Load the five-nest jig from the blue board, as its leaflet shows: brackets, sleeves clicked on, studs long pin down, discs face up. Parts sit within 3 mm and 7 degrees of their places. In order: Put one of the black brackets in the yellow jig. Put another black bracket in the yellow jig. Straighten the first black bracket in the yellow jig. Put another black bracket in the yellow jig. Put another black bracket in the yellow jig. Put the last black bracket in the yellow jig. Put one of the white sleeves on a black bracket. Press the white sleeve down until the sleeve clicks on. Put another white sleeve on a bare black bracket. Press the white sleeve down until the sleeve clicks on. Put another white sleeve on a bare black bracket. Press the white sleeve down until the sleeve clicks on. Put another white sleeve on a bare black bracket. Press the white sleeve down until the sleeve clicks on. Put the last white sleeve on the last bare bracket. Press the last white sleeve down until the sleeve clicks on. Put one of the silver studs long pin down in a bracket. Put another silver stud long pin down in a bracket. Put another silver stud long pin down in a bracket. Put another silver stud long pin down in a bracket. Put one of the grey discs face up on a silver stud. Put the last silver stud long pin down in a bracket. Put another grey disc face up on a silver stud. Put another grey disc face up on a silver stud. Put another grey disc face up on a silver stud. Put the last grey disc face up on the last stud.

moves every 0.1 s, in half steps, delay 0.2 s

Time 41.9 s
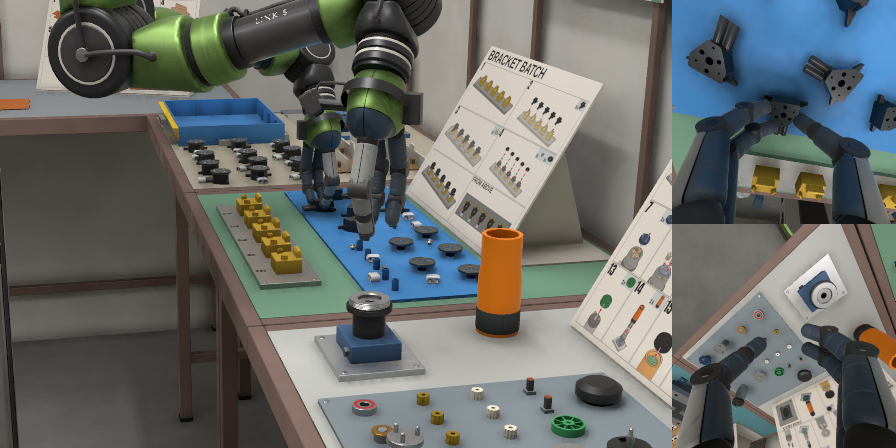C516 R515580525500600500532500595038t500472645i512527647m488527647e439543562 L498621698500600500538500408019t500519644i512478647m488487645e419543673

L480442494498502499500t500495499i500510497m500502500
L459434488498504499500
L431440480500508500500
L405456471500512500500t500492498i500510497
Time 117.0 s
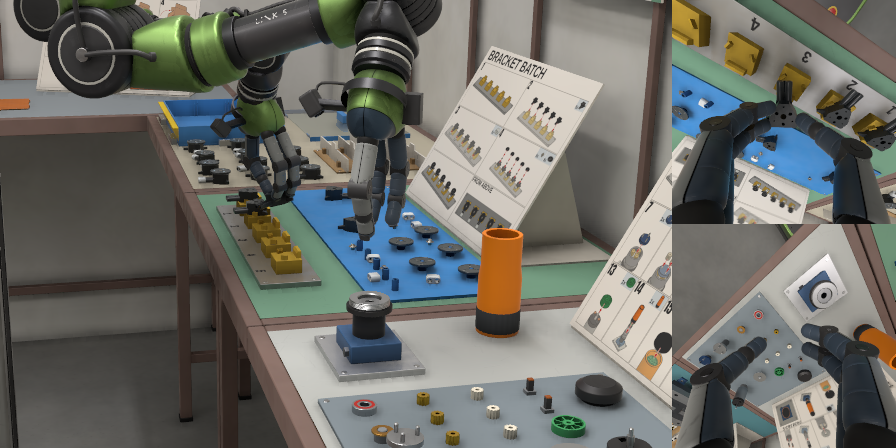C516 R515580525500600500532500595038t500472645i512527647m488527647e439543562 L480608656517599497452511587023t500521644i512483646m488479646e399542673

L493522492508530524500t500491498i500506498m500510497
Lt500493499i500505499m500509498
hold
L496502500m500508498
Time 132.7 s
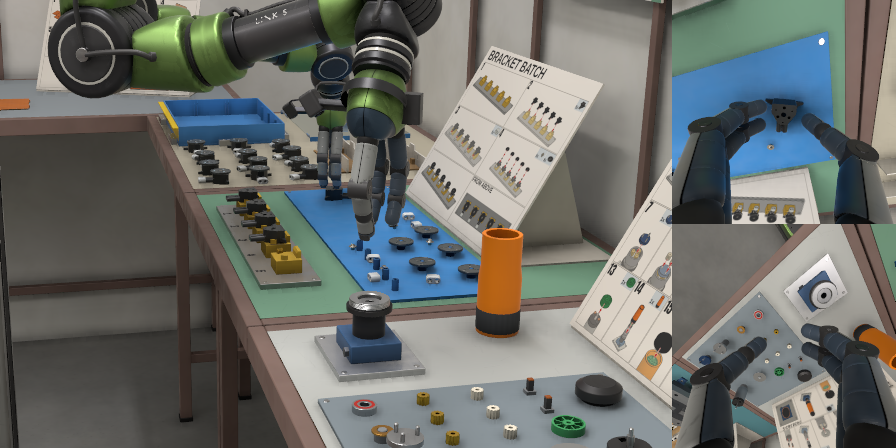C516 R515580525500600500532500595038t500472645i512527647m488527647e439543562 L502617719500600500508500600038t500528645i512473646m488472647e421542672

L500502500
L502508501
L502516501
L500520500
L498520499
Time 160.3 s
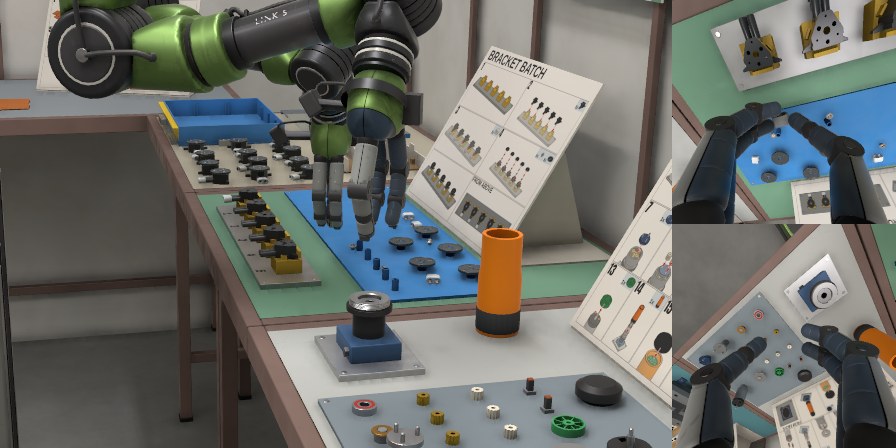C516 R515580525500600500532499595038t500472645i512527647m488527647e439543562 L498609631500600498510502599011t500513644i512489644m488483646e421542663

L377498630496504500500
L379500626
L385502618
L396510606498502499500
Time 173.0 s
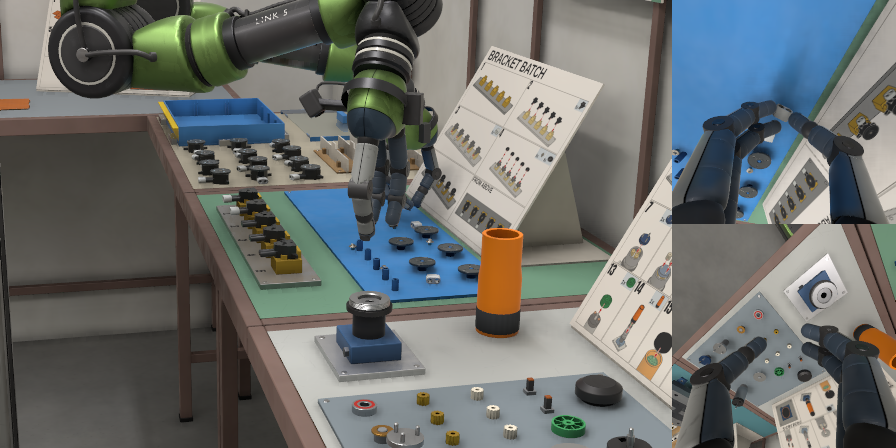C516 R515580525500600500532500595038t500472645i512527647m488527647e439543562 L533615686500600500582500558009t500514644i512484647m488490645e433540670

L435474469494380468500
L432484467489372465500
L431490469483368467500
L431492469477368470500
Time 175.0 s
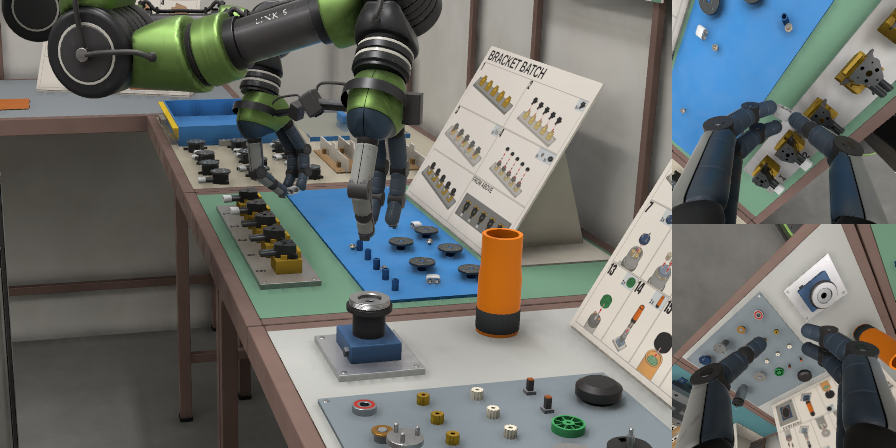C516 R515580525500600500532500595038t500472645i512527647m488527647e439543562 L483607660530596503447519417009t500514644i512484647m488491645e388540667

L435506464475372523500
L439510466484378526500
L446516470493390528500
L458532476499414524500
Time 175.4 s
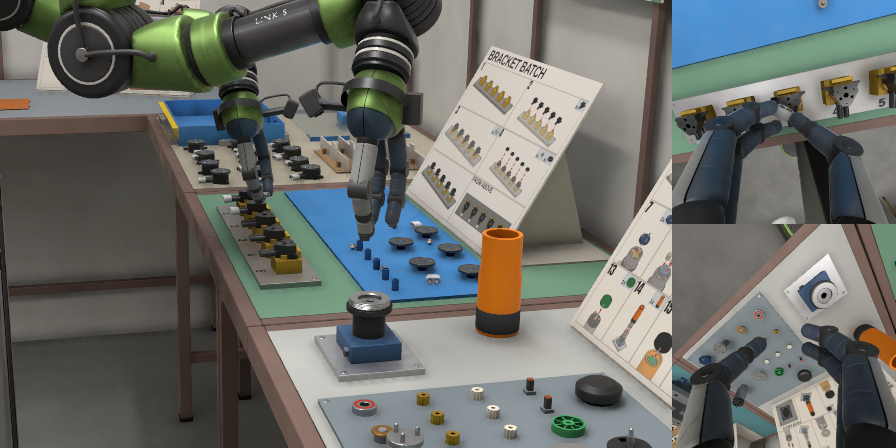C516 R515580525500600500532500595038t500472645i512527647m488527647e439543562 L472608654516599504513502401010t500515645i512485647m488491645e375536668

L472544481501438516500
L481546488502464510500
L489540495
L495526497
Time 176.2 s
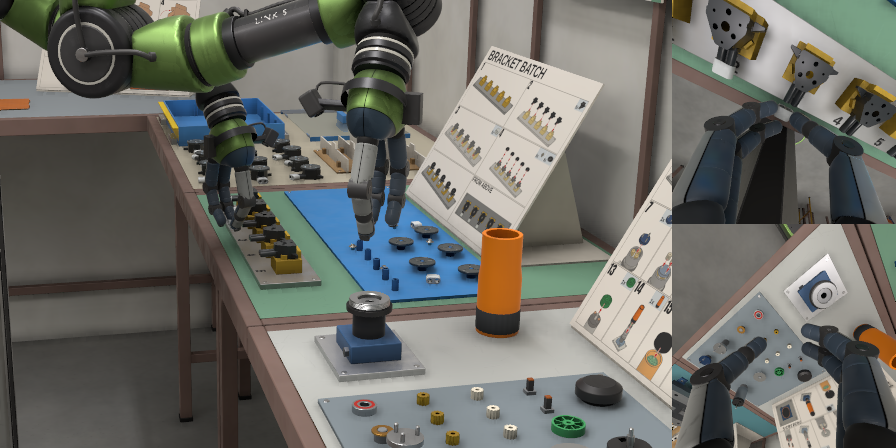C516 R515580525500600500532500595038t500472645i512527647m488527647e439543562 L465618650499600507560506420010t500515645i512485647m488491645e374535676

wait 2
L500498500
L503496499499498497500
L504496500
L504498500
L508498502
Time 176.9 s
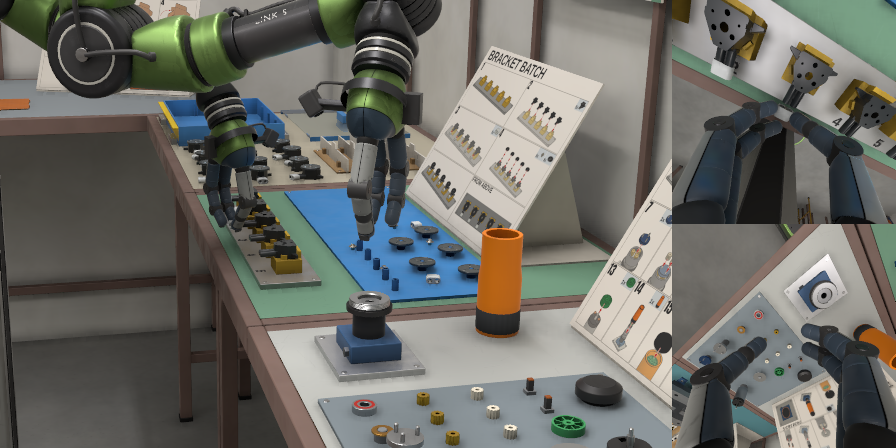C516 R515580525500600500532500595038t500472645i512527647m488527647e439543562 L465617650499600507561506421010t500515645i512485647m488491645e374535676

L510500503
L512500504
L513500505
L512498504
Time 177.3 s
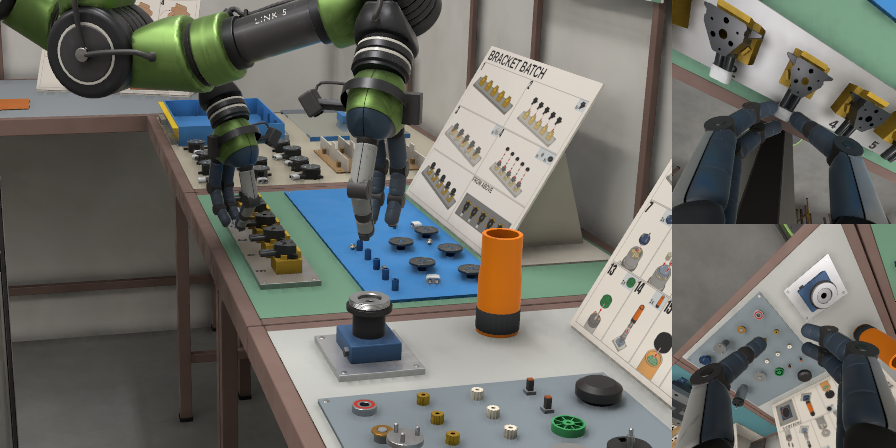C516 R515580525500600500532500595038t500472645i512527647m488527647e439543562 L467617651500600506561505421010t500515645i512485647m488491645e375535675

hold
hold
L502500501
hold
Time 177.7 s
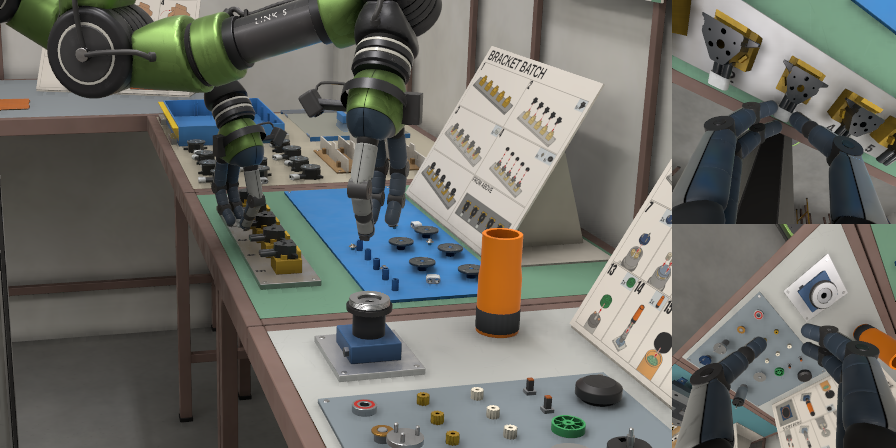C516 R515580525500600500532500595038t500472645i512527647m488527647e439543562 L468617651500600506561505421009t500515645i512485647m488491645e376536674

L500500500
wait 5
Lt500495498i500510496
L499498502t500498499i500505498
Lt500501500i500499500
L499500502t500502500i500498500m500498500
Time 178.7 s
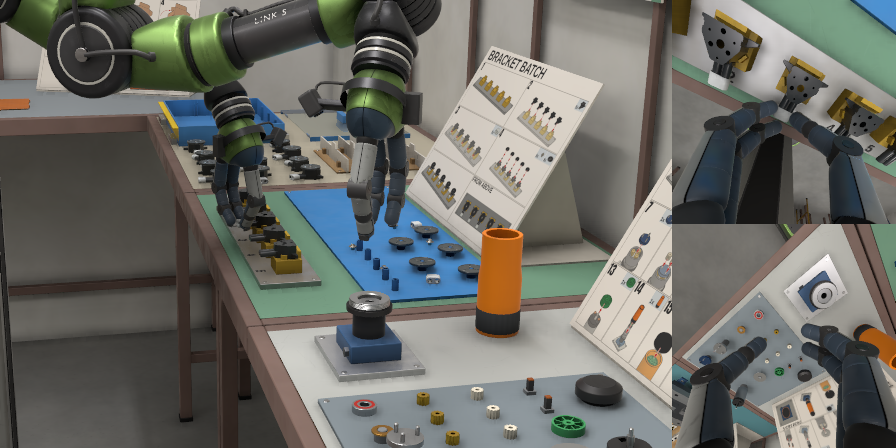C516 R515580525500600500532500595038t500472645i512527647m488527647e439543562 L468617651500600506561505421010t500515645i512484647m488491645e376536674

L497500501t500503500i500497500m500496500
L496500500t500504500i500497500m500495500
L489500499500506500500t500506500i500495500m500491501
L483500498497514501500m500491502
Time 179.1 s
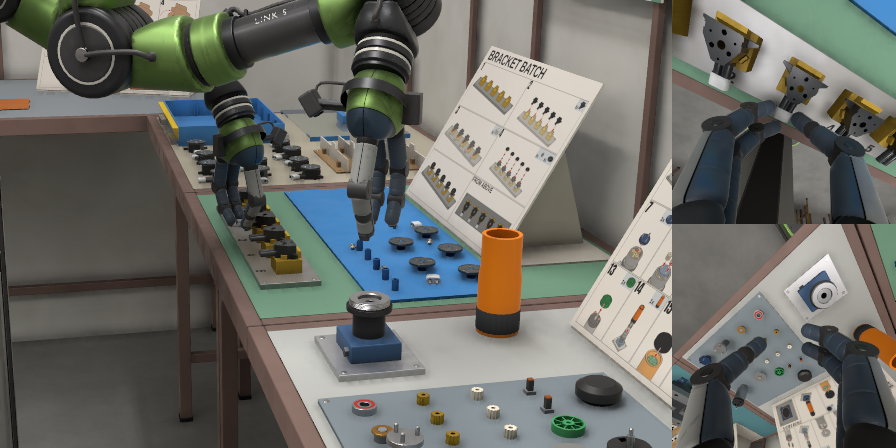C516 R515580525500600500532500595038t500472645i512527647m488527647e439543562 L468617651500600506561505421015t500517645i512482647m488489645e376536674

L477502497496524500500i500498499
L471506494495532502500m500496501
L471508487493538501500
L475506478493540501500m500498500
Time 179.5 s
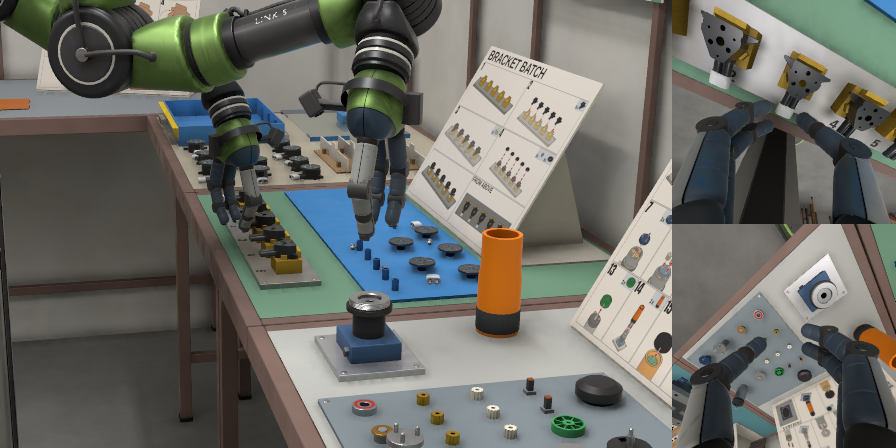C516 R515580525500600500532500595038t500472645i512527647m488527647e439543562 L466617651500600505554504416026t500523645i512478647m488480646e374535673

L485502468493540501500
L494500463495538502500
L499498470495528502500
hold
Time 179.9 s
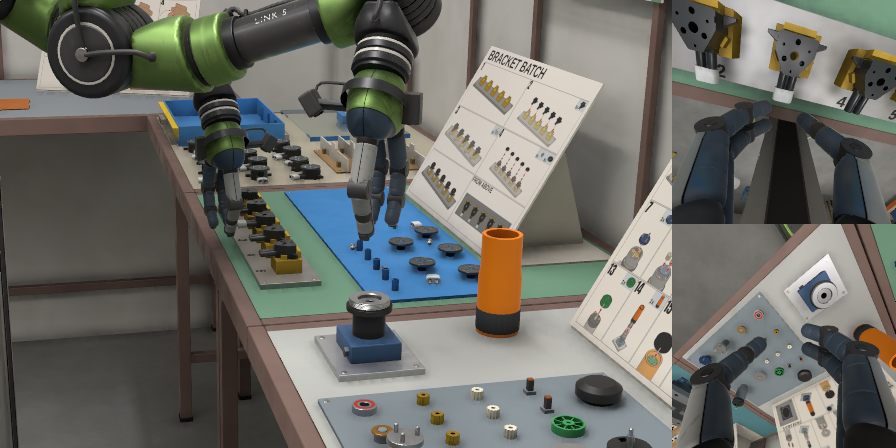C516 R515580525500600500532500595038t500472645i512527647m488527647e439543562 L463618647500600502535501406027t500523645i512478646m488478646e375536674

hold
hold
hold
L502500501
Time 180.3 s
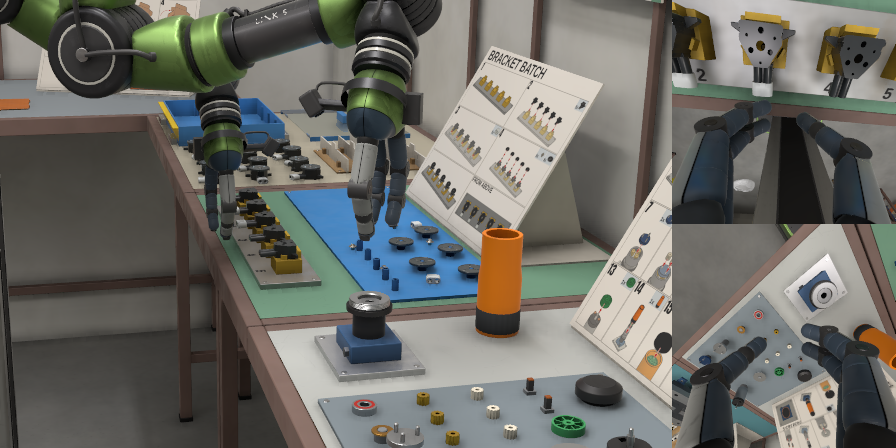C516 R515580525500600500532500595038t500472645i512527647m488527647e439543562 L463618644500600500526500403028t500523645i512478646m488478646e377536674

L508500502501500498500
L516500504503500495500
L521500507504500488500
L523502507504500484500
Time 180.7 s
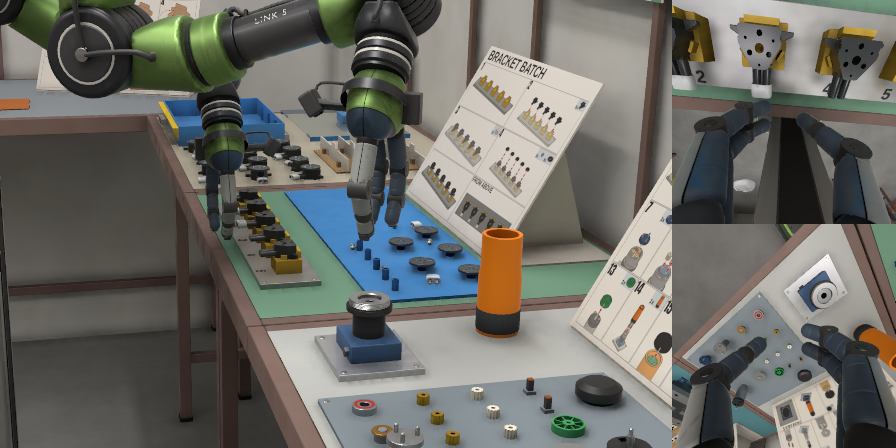C516 R515580525500600500532500595038t500472645i512527647m488527647e439543562 L464618644501600500526500403028t500523645i512478646m488478646e378536674

L523500507504500484500
L524500506503500486500i500499501
L521498504502502492500
L499498497498502504500i500498502
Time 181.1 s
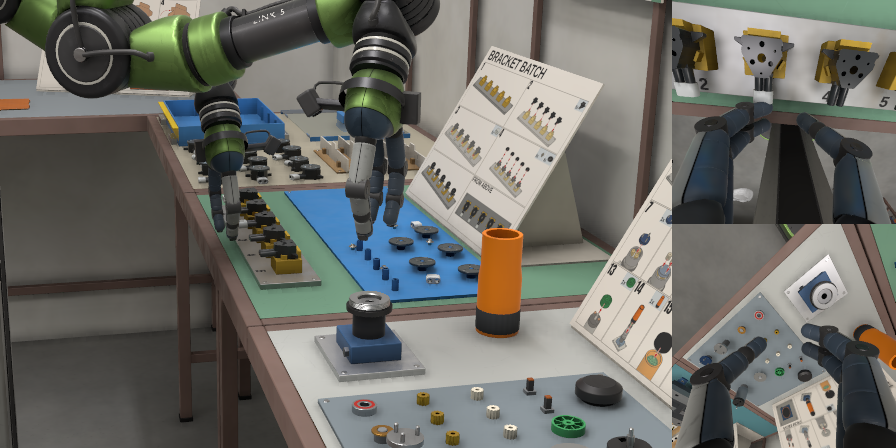C516 R514580525501600500532499595038t500472645i512527647m488527647e439543562 L465619645507600502527500404027t500523645i512480646m488478646e376536674

L480496492495502513500i500497502
L475498492496502516500
hold
L486498497i500500499
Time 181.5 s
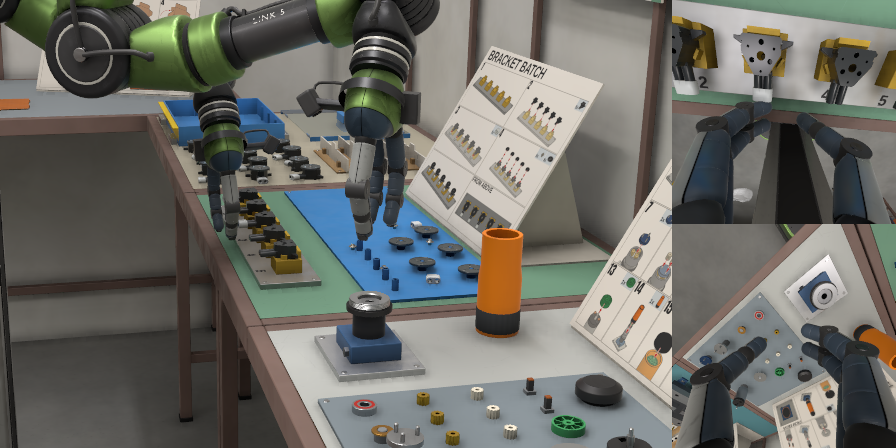C516 R515580525500600500532500595038t500472645i512527647m488527647e439543562 L463618644503600501526500404028t500523645i512478647m488478646e376536675

hold
hold
hold
hold
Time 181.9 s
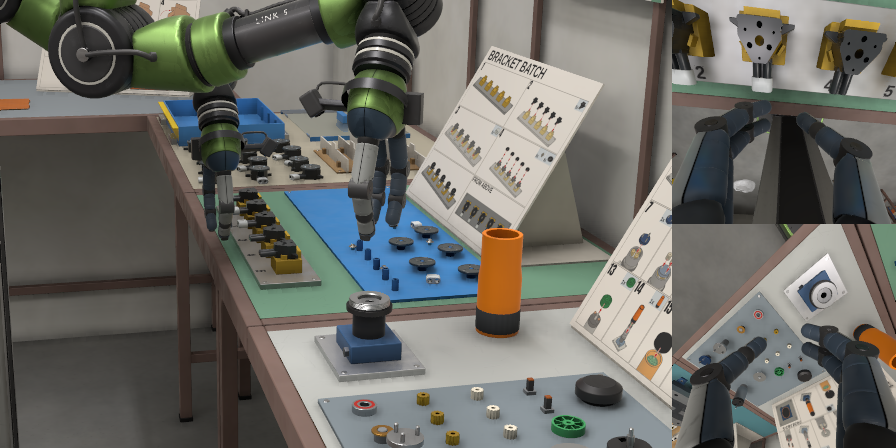C516 R515580525500600500532500595038t500472645i512527647m488527647e439543562 L462618644500600501526501403028t500523645i512478647m488478646e376536675

hold
L500486500
L502472501
L516454508500504500500
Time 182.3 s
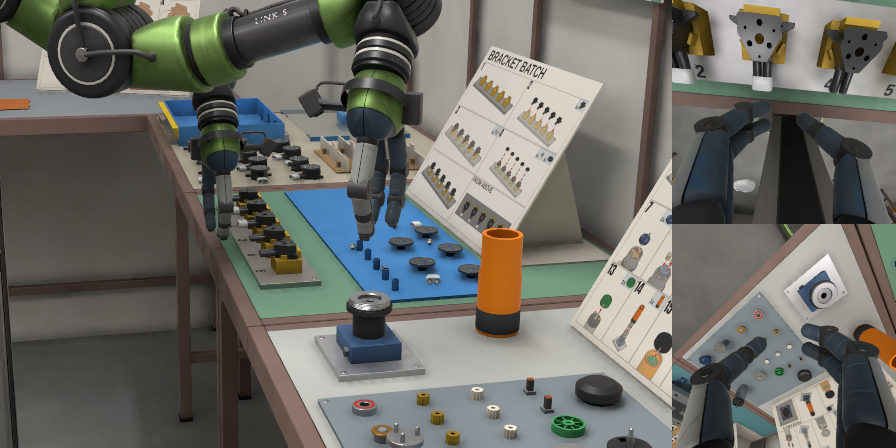C516 R515580525500600500532500595038t500472645i512527647m488527647e439543562 L462618644500600501526500403028t500523645i512478646m488478646e376536675

L535444516500508500500
L570452529500516500500
L602470541499522502500
L630486553499526502500
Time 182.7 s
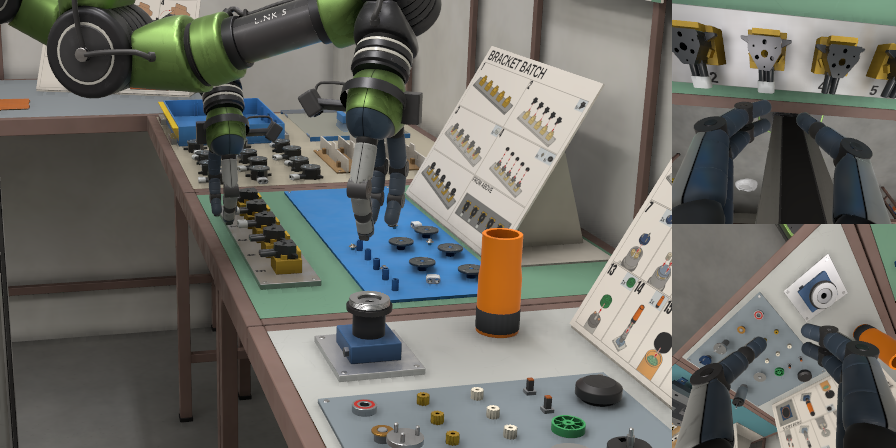C516 R515580525500600500532500595038t500472645i512527647m488527647e439543562 L467610646500600500522500403028t500523645i512478646m488478646e379537672

L647494560500530500500
L656496565500532500500
L658498568500534500500
L658496568500534500500
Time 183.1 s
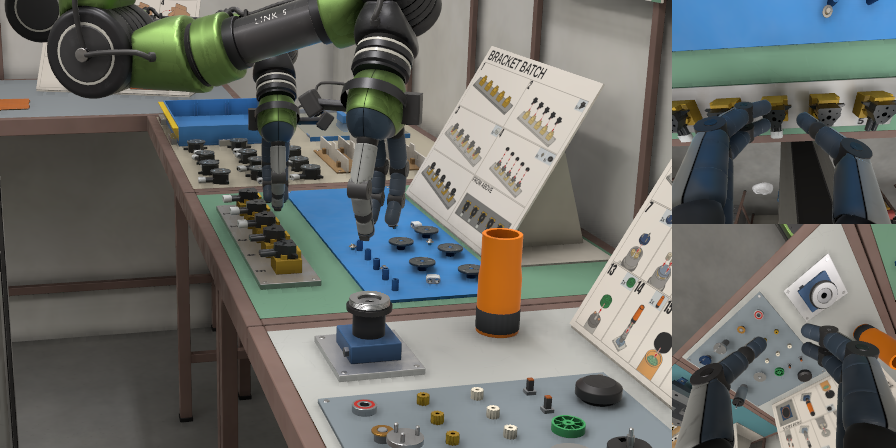C516 R515580525500600500532500595038t500472645i512527647m488527647e439543562 L488609654500600500507500400028t500523645i512478646m488478646e401542668

L658496568500534500500
L658498565500532500500
L654502564500532500500
L637518557500528500500
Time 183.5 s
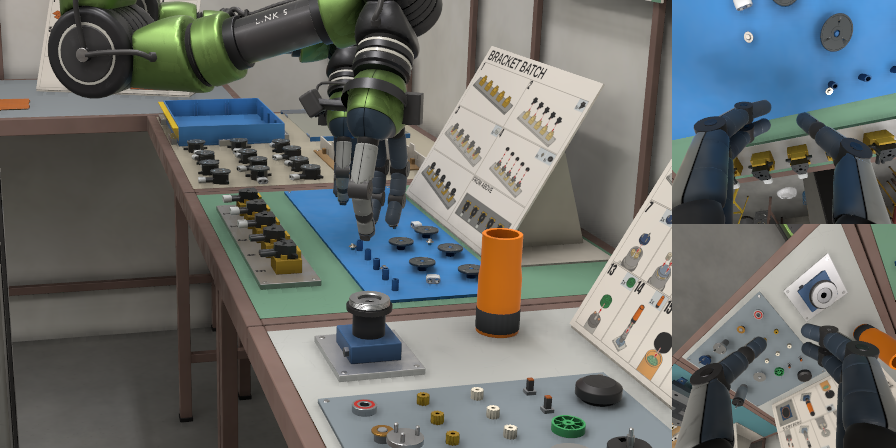C516 R515580525500600500532500595038t500472645i512527647m488527647e439543562 L514609665500600499488499401028t500523645i512478646m488478646e431541671

L615532548501524498500
L577538533501516498500
L545534521501512498500
L520522510
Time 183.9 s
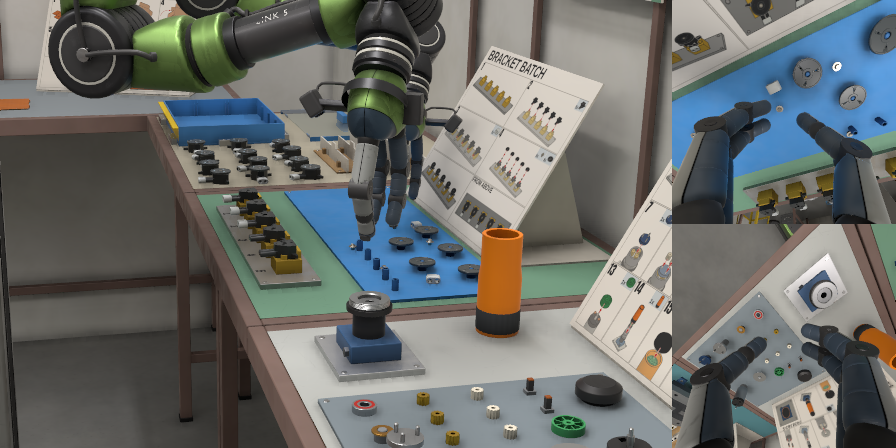C516 R515580525500600500532500595038t500472645i512527647m488527647e439543562 L534613673499600499475499403028t500523645i512478646m488478646e458530677

hold
hold
hold
hold
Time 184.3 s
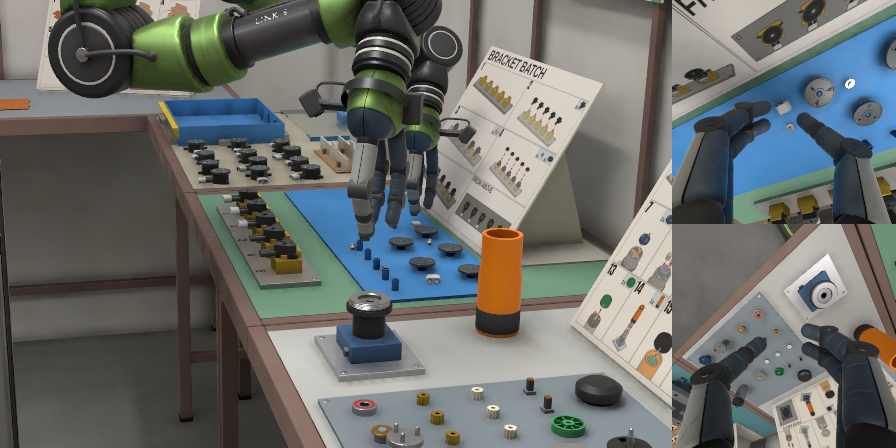C516 R515580525500600500532500595038t500472645i512527647m488527647e439543562 L537616675500600499472499404028t500523645i512478646m488478646e463527678

L498500499
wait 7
L497504501
L497512501502500501500
L497524501
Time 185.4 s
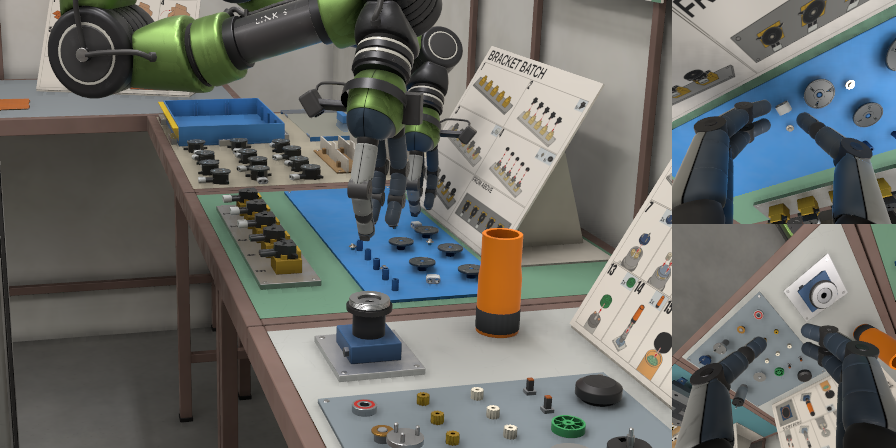C516 R515580525500600500532500595038t500472645i512527647m488527647e439543562 L537617675500600499472499404028t500523645i512478646m488478646e464527678

L497532501
L497532501
L498526499
hold
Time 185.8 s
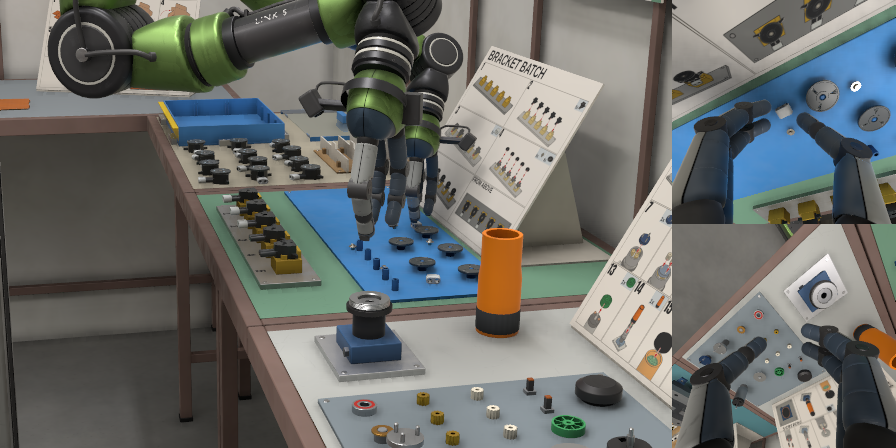C516 R515580525500600500532500595038t500472645i512527647m488527647e439543562 L537621675499600500472500404028t500523645i512478646m488478646e467524678

L498506499
hold
hold
hold
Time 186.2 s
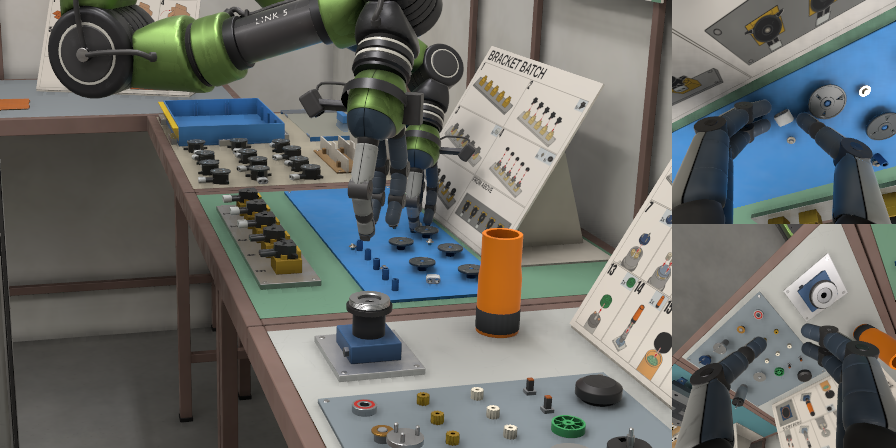C516 R515580525500600500532500595038t500472645i512527647m488527647e439543562 L537623675499600500472500404028t500523645i512478646m488478646e469522679

Lt500501500
Lt500496500i500504500m500504500
Lt500490500i500511500m500510500
Lt500497499i500502499m500502499
Lt500494498i500505499m500505499
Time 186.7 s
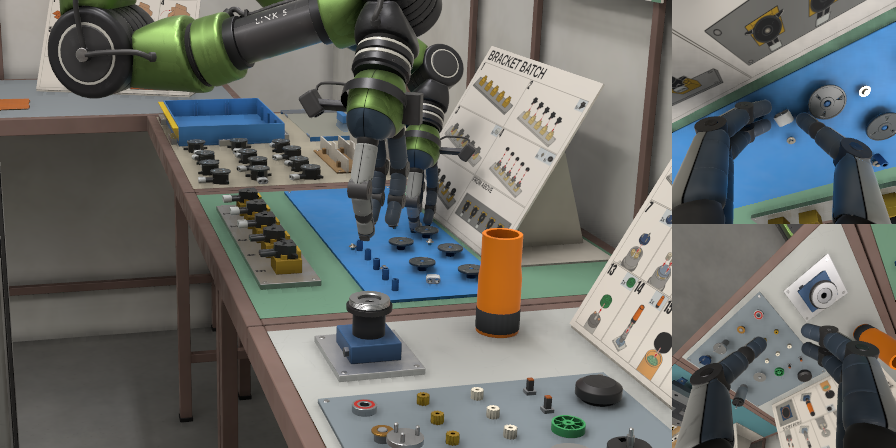C516 R515580525500600500532500595038t500472645i512527647m488527647e439543562 L537623675499600500472500404021t500519645i512481647m488481647e470522679

Lt500492497i500505498m500506498
hold
hold
Lm500508498
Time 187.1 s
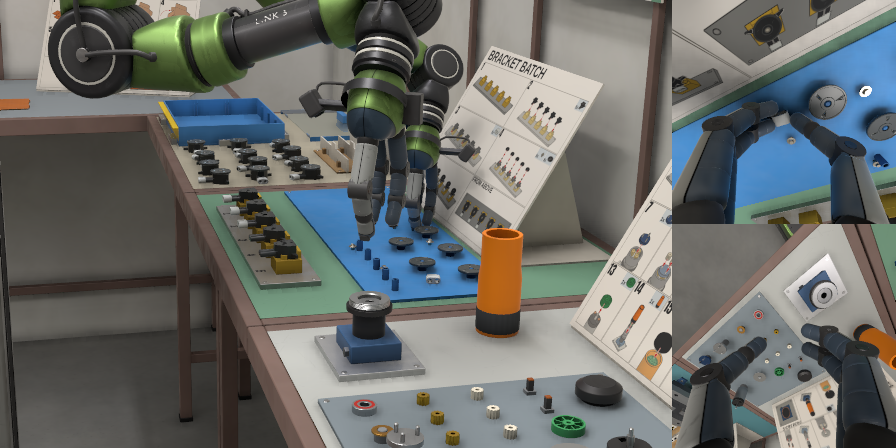C516 R515580525500600500532500595038t500472645i512527647m488527647e439543562 L537623675499600500472500404012t500514644i512487645m488483646e470522679

Li500501500
Li500501500
hold
L497498501
L497488501
L497476501
L492456503500496500500
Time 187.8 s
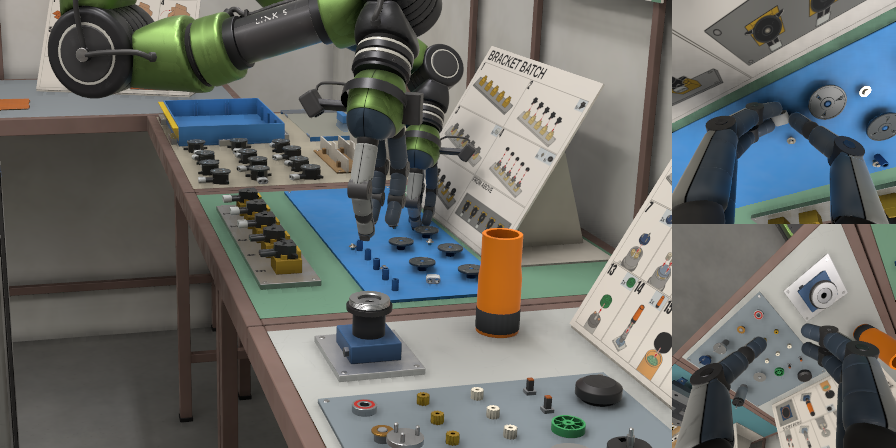C516 R515580525500600500532500595038t500472645i512527647m488527647e439543562 L537623675499600500472500404010t500514644i512489645m488483646e469522679

L481440506500494500500
L459446515499486497500
L436462523499480497500
L416484533498472499500
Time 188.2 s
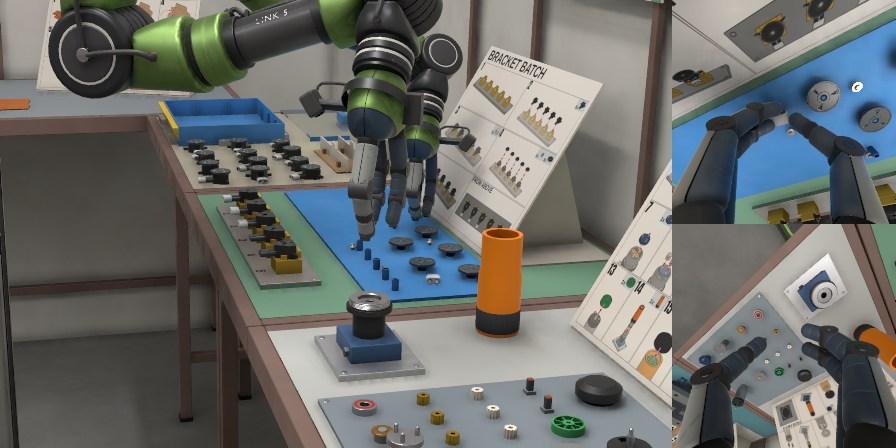C516 R515580525500600500532500595038t500472645i512527647m488527647e439543562 L536617675499600500474500403010t500514644i512489645m488483647e460529678

L407502537500468500500i500501500m500509497
L413524534500472500500
L432538528500478500500
L458540516500486500500
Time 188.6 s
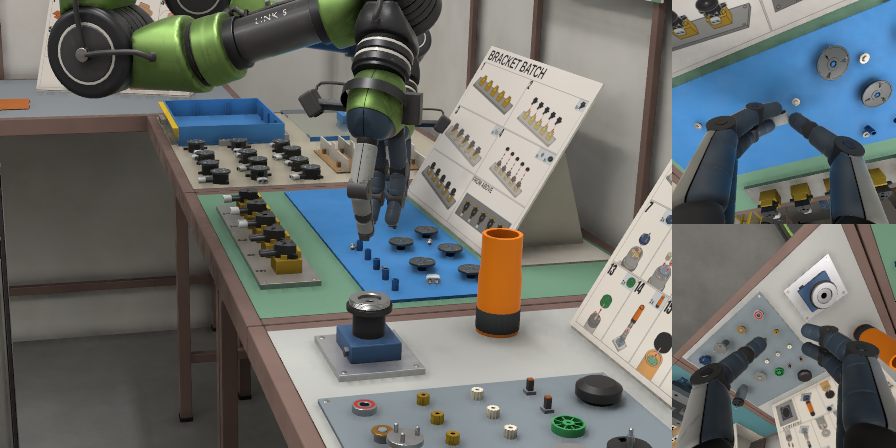C516 R515580525500600500532500595038t500472645i512527647m488527647e439543562 L524614680500600500488500401010t500514644i512490645m488483647e443537677

L478534509
L492522503
hold
hold
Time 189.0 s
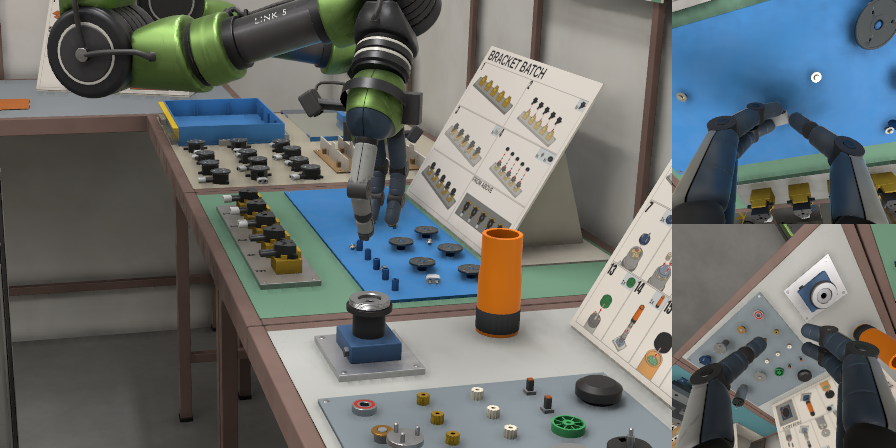C516 R515580525500600500532500595038t500472645i512527647m488527647e439543562 L517620683500600500496500400010t500514644i512490644m488483647e438539677

hold
hold
L497500501
L498504499
L498508499
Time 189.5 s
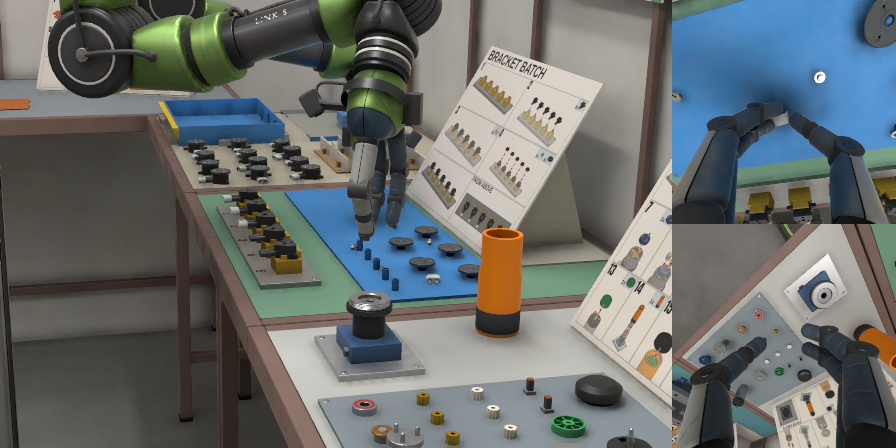C516 R515580525500600500532500595038t500472645i512527647m488527647e439543562 L517621683500600500496500400010t500514644i512490644m488483647e439539677

L498512499
L498512499t500496499m500510496
hold
hold
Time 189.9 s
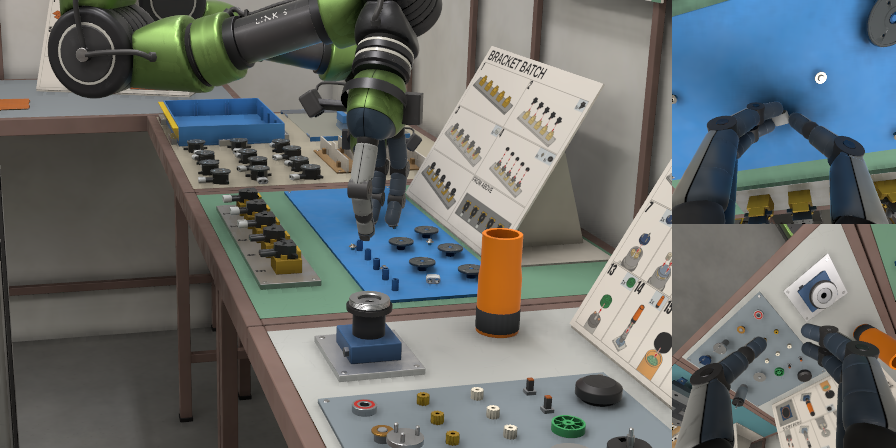C516 R515580525500600500532500595038t500472645i512527647m488527647e439543562 L517623683500600500496500400010t500514644i512490644m488483646e439538677

hold
L497500501
hold
L497500501500502500500t500496499m500506498
Lt500499500m500501500
L497498501t500501500i500499500m500499500
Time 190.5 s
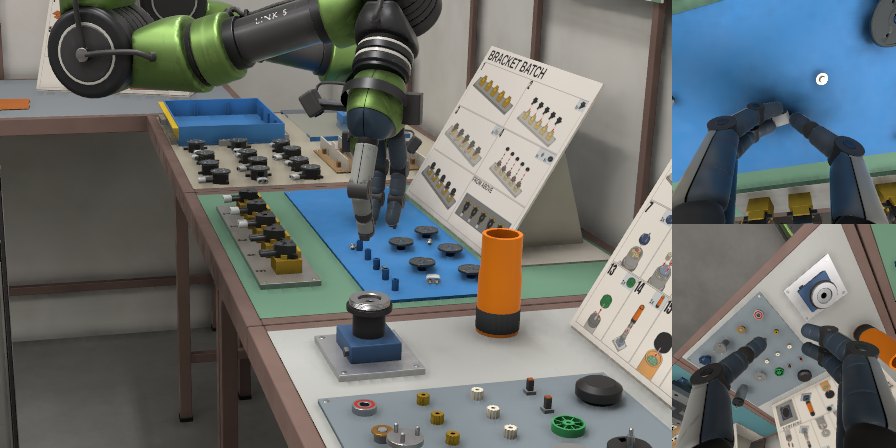C516 R515580525500600500532500595038t500472645i512527647m488527647e439543562 L517623683500600500496500400010t500515645i512490644m488484646e439538677

Lt500503500i500497500m500498500
L498494499t500504500i500496500m500497500
L498490499500498500500t500505500i500493501m500495500
L498476499500492500500t500505500i500492501m500496500
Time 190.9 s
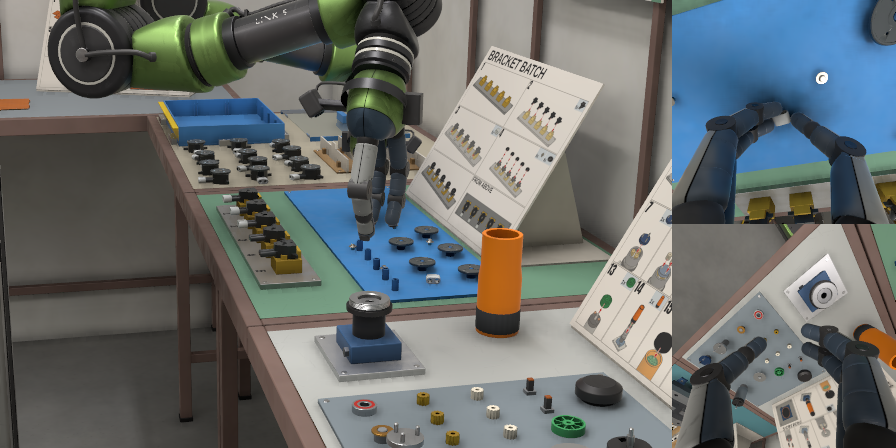C516 R515580525500600500532500595038t500472645i512527647m488527647e439543562 L517623683500600500495500400015t500517645i512488644m488482646e439538677

L497448501500478500500i500493501m500498500
L496426500500458500500i500495501
L494424499500430500500i500497501
L492444498500410500500t500501501
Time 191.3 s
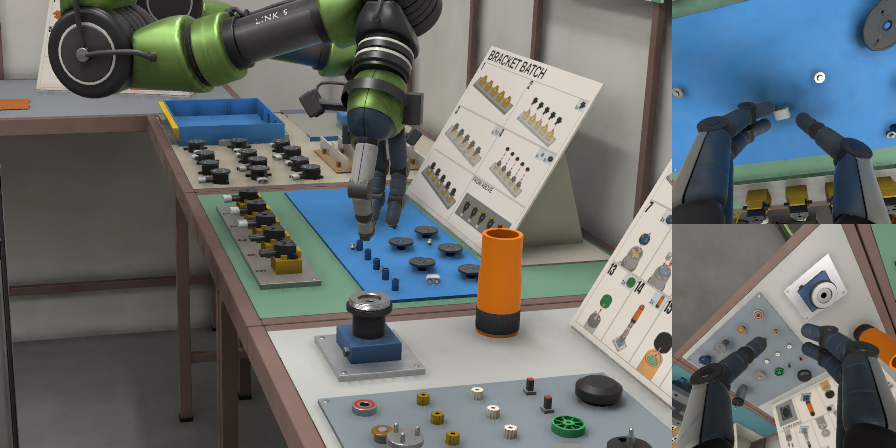C516 R515580525500600500532500595038t500472645i512527647m488527647e439543562 L517617683500600500505500400026t500522645i512480646m488478646e435540676

L493484496500404500500
L493516496498412499500
L495534497499436497500
L496534500501460498500
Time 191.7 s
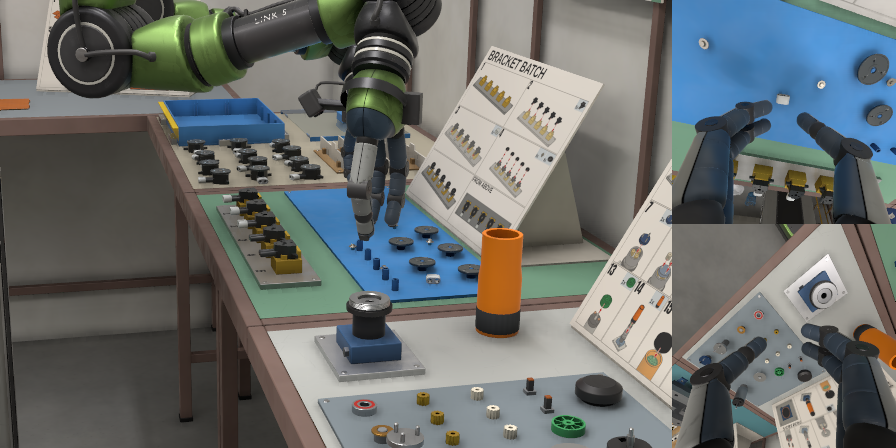C516 R515580525500600500532500595038t500472645i512527647m488527647e439543562 L516612682499600500551501414027t500523646i512479646m488478646e426542673

L497524501501480498500i500499500
hold
hold
hold
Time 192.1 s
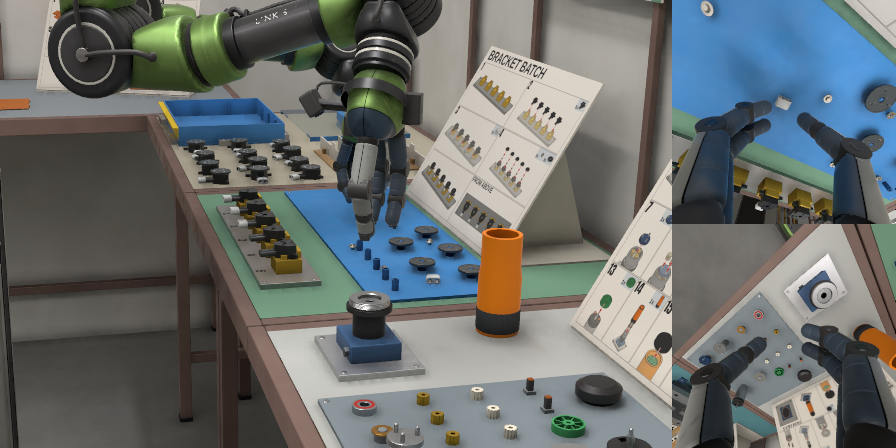C516 R515580525500600500532500595038t500472645i512527647m488527647e439543562 L516616682500600500565500424028t500523646i512478646m488478646e423542672

hold
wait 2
L497504501500498500500
L499512502500496500500
L499524502
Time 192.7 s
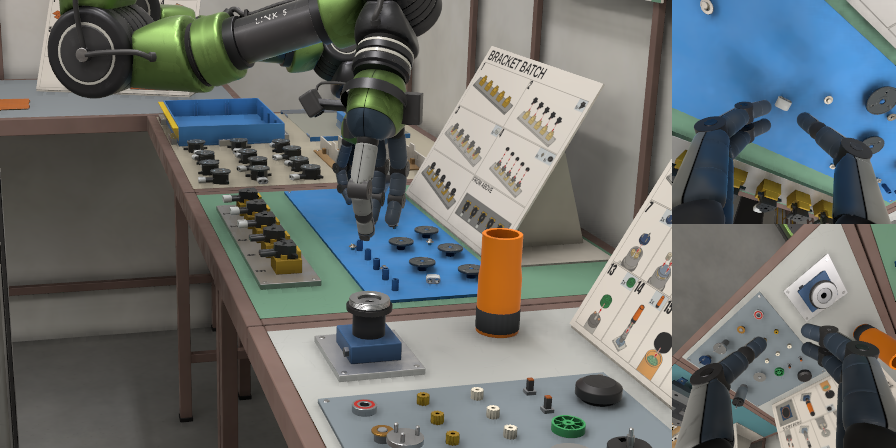C516 R515580525500600500532500595038t500472645i512527647m488527647e439543562 L515617682500600500566500425028t500523646i512478646m488478646e423542672

L499534502
L497532501500498500500
L497528501
hold
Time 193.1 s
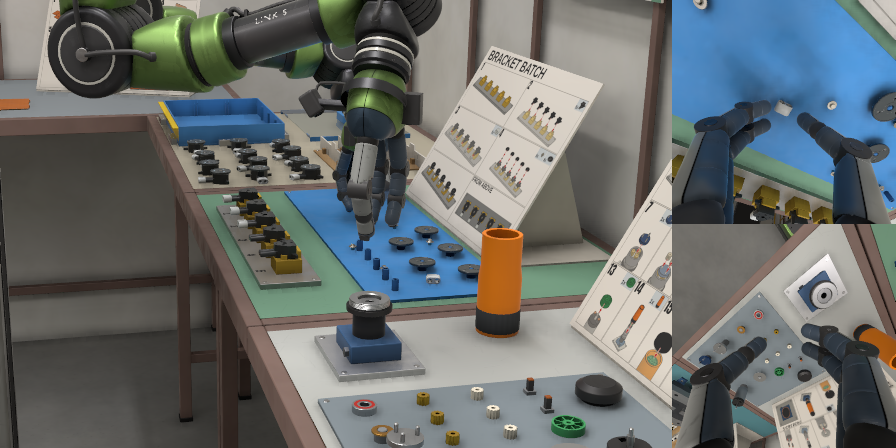C516 R515580525500600500532500595038t500472645i512527647m488527647e439543562 L516621683500600500567500426028t500523646i512478646m488478646e424542672

hold
hold
hold
Lt500495499i500504500m500503500
Lt500495500i500511500m500510500
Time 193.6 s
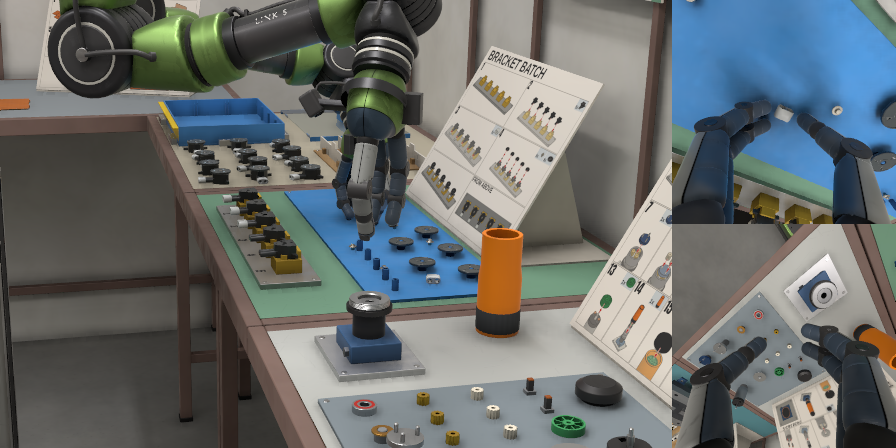C516 R515580525500600500532500595038t500472645i512527647m488527647e439543562 L516623683500600500567500426028t500523646i512478646m488478646e424542672

Lt500495500i500510500
Lt500496500i500505500m500504500
Lt500499500
Lt500496499i500502499m500501500
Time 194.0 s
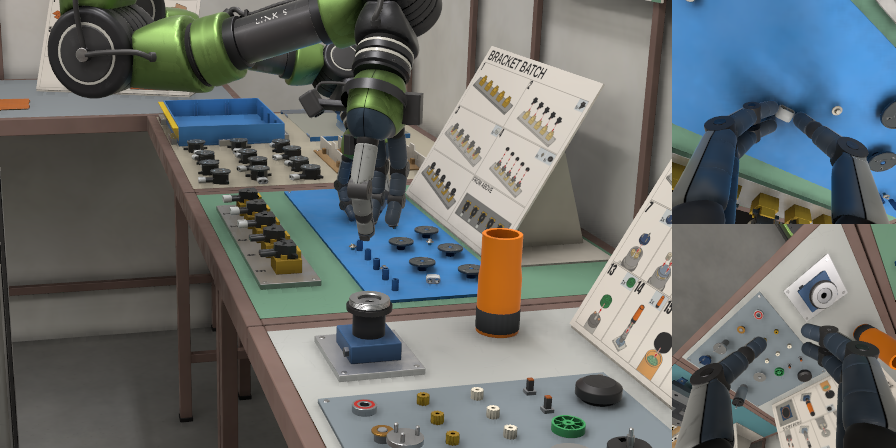C516 R515580525500600500532500595038t500472645i512527647m488527647e439543562 L516623683500600500567500426015t500518646i512486647m488486646e424542672

Lt500494498i500505498m500504499
Lt500492497i500507497m500505498
Lm500504498
Lt500493498i500508498m500504499
hold
